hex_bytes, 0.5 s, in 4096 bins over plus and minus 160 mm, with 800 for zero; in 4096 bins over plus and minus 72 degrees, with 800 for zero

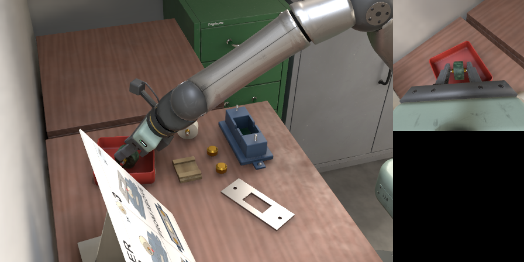R -155 721 865, -64 73 23, 34 0 94, 40. Camera 774, 0 61 79, 100 0 0

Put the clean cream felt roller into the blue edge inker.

9149245DC8337EC7BE913
